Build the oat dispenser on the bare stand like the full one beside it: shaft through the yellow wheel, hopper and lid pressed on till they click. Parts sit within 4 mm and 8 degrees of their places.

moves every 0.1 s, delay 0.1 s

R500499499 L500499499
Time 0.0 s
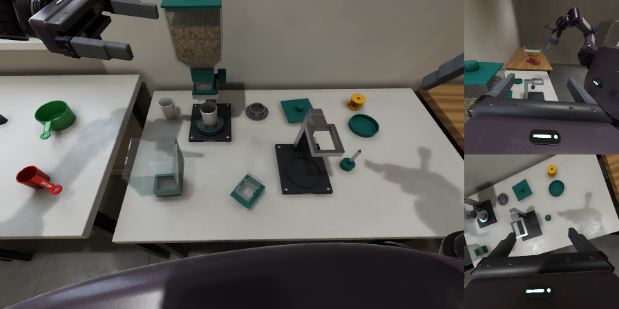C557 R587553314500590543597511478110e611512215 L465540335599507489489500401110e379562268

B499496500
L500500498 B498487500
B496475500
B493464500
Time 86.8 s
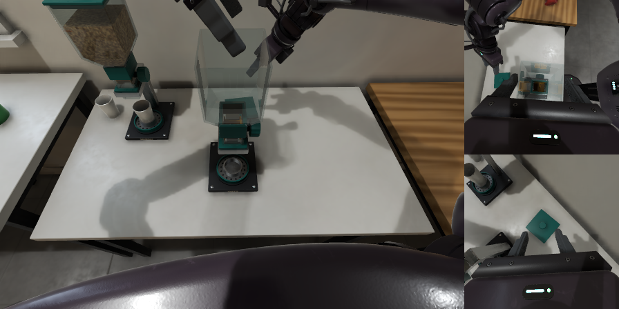C557 R515597391460587529559500581056e586522308 L500537329559581501502500400097e405508280

R495536502 L484481501500491498500
R494546503 L468491504500487498500
R495551502 L455503505500485498500
R495547502501500500500 L450514505500483498500
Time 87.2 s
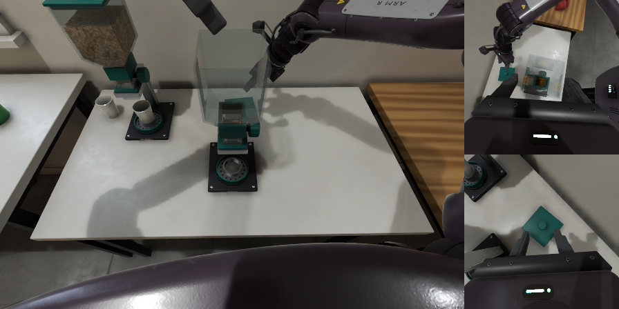C557 R513615393460587529559501581052e583529312 L490532331560580510517499402097e400506275

R494540502 L450520505500483498500
R495526502 L453524506500484499500
R496514502 L455527507500483499500
R498505501 L457530507500483499500
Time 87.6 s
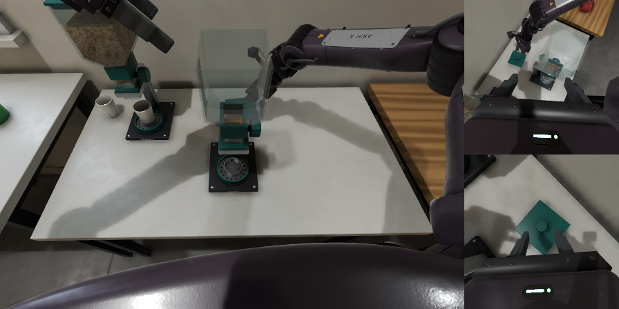C557 R511630394460587529559500581052e580538315 L469541334557578525542498409097e385516265

R500502500 L458532508500483500500
R500500499 L459534509500482500500
L460536509500482500500
L461537510500482501500
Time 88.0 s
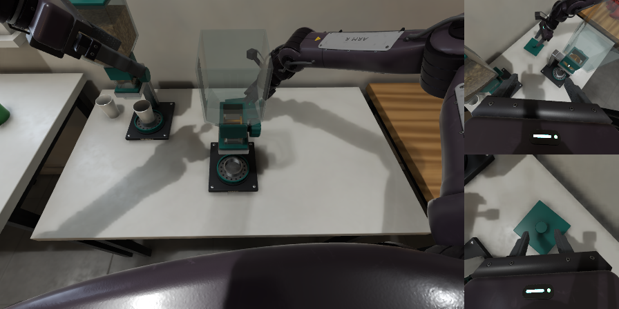C557 R511631395460587529559500581052e579540316 L450556338549577540565498424097e375528255

L463538510501481501500
L465539511501482501500
L466539511501483501500
L466540511501483500500
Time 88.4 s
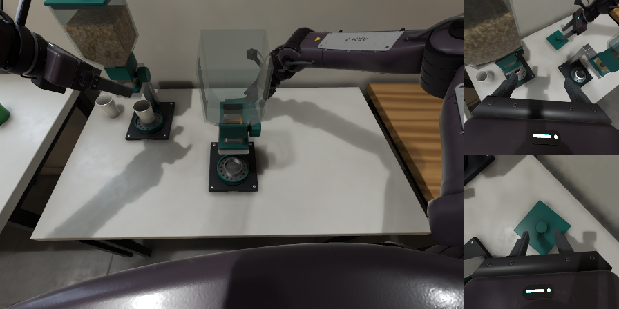C557 R511631395460587529559500581052e579540316 L434573343536577552583499445097e371537247

L467541510501484500500
L468539510501488501500
L470535508500492501500
L478525505500496500500
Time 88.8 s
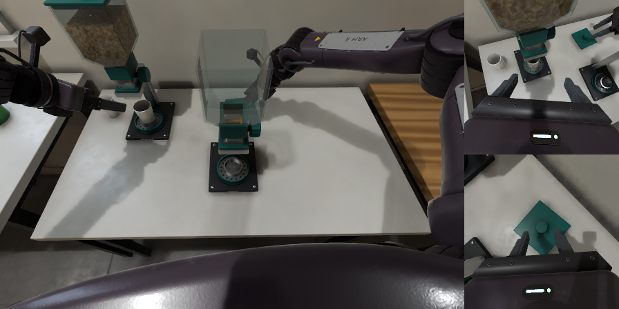C557 R511631395460587529559500581052e579540316 L419591348524577559593500463097e369543241

L486515503501498500500
L494506501
R501499499
hold
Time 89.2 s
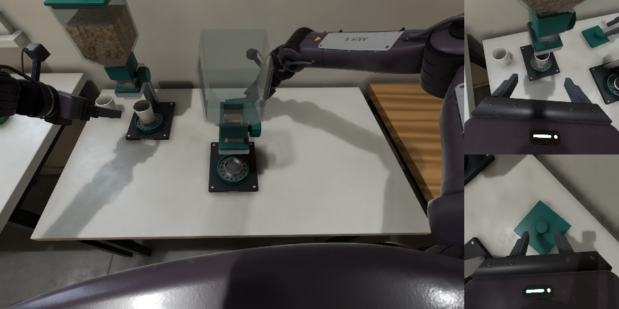C557 R511631395460587529559500581052e579540316 L413598350522577560594500466097e368545239

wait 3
L502498499
L503498499
hold
hold
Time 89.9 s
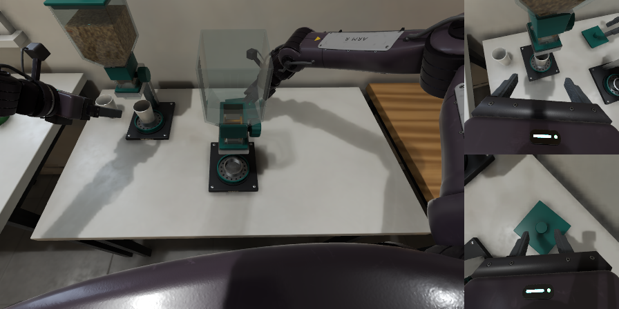C557 R511631395460587529559500581052e579540316 L414597350522577560594500466097e368545239

hold
R499504500
R496509502
R493515505
R492519506
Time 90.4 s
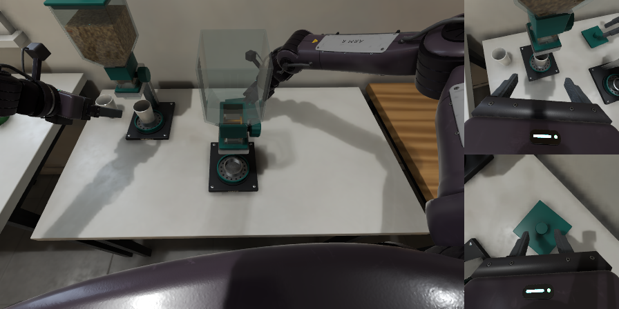C557 R510633395460587529559500581052e577541317 L414597350522577560594500466097e368545239

R493517505
R495511503
hold
R501500499
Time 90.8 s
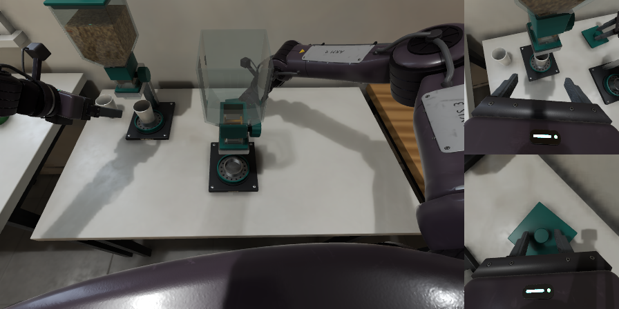C557 R506641398460587529559500581052e572546319 L414597350522577560594500466097e368545239

R501499499500500500460
R501500499500500500460
R501500499500500500460
hold
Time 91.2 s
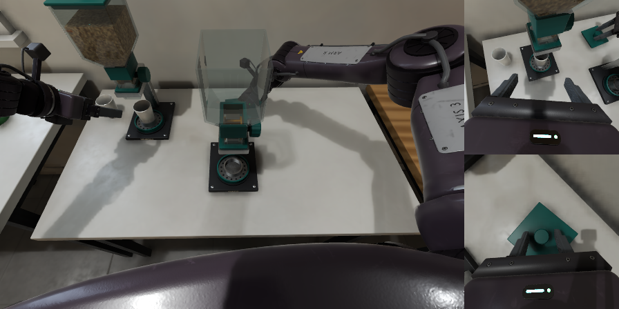C557 R506641398460587529559500581052e571547319 L414597350522577560594500466097e368545239

hold
R501499499500500500461
hold
hold
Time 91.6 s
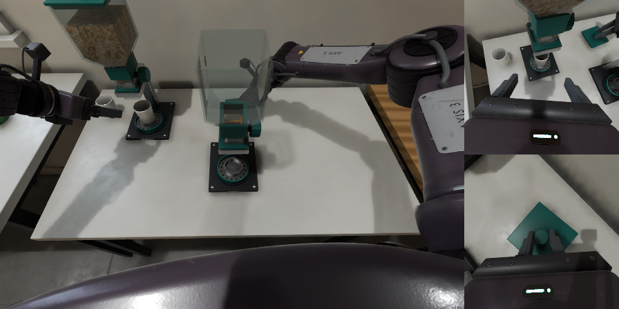C557 R506641398460587529559500581030e571547319 L414597350522577560594500466097e368545239

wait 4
R501493499
R501485499
R500473498e503483498
R500462496e503477497
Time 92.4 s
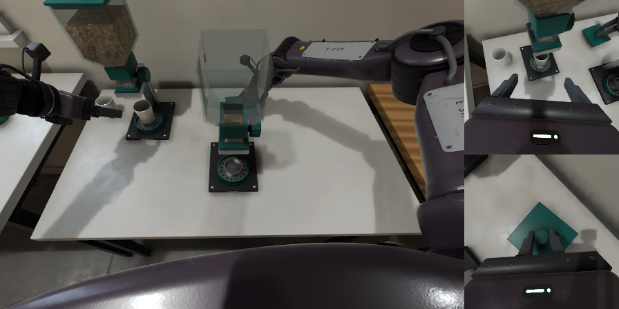C557 R506637398460587529559500581030e572545319 L414597350522577560594500466097e368545239

R500452494
R500447492
R499445490 L501499499
R499446489
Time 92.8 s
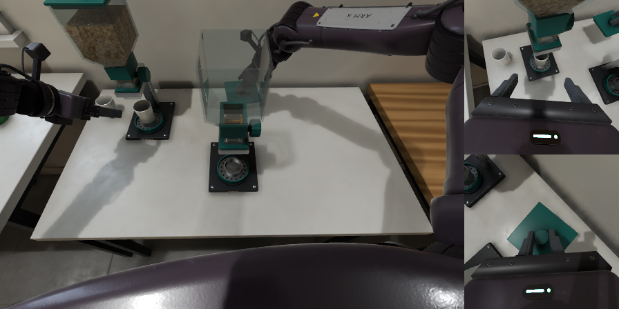C557 R506616395460587530559500581030e576533316 L414597350522577560594500466097e368545239

R498446488
R499447487
R498447485499500500500
R498447484e498474488
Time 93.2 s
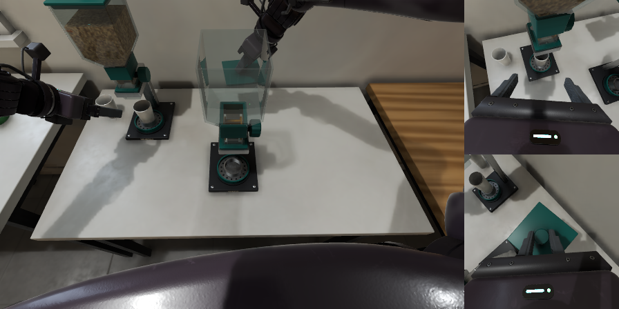C557 R505592390460587529559500581030e580522311 L414597350522577560594500466097e368545239

R498447484
R498447483
R497448481499501500500
R497449480
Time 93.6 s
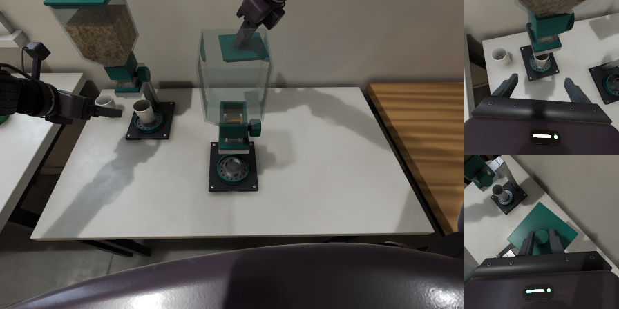C557 R504569383460587529560501580030e581510305 L414597350522577560594500466097e368545240

R497449479
R497450476
R498452473499501499500
R498454470499502499500
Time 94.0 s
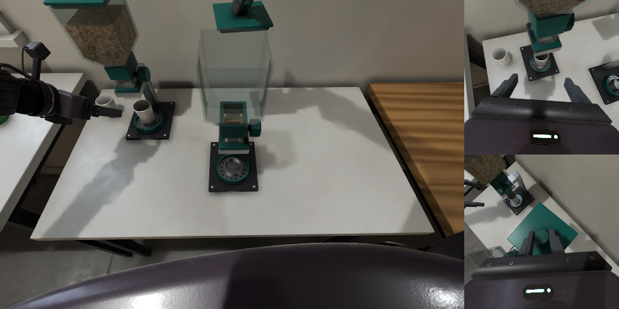C557 R502547374461587528560501580030e580501298 L414597350522577560594500466097e368545240

R497458465500503500500
R497463460500503500500
R497470455500503500500e506486479
R497479451500503500500e510490480
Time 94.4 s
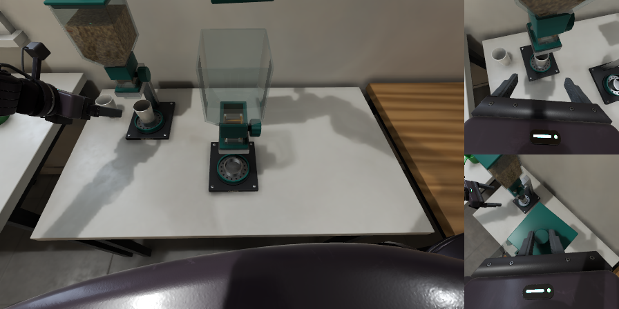C557 R500529358463588530564501577030e580493290 L414597350522577560594500466097e368545240

R497492448500504500500e515497484
R498504450500504500500e518503489
R499516459500503501500e517507495
R499523470500502501500
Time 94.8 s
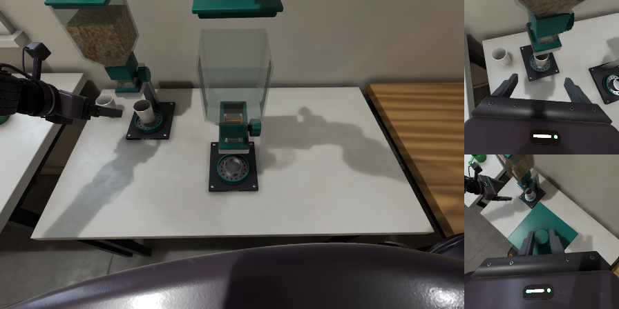C557 R499527337464587533568500573030e587491282 L414597350522577560594500466097e368545240

R500521484500501500500
R501514494
R501508497
R501503498
